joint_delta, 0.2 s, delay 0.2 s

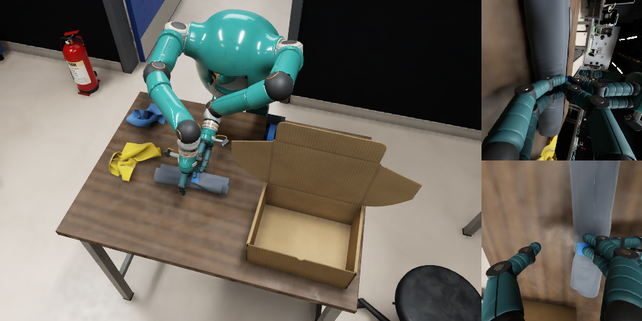R joints 133 25 -90 43 -80 88 46, 665 -2 74, 15 -7 -99, -99 -1 -15, 65, tips 0 -41 146, 12 40 147, -12 40 147. L joints 140 36 -116 120 -149 87 132, 588 11 58, 93 0 -36, 36 0 93, 0, tips 0 4 145, 12 -3 145, -12 -2 146. Torso joints 351. Base. Camera 1329 351 1184, -58 -14 -80, -25 97 1

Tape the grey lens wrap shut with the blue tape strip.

R496499498503498497501504t500499500i500500500m500509500 L503501500501518487498500t500494497i500502499m500504498
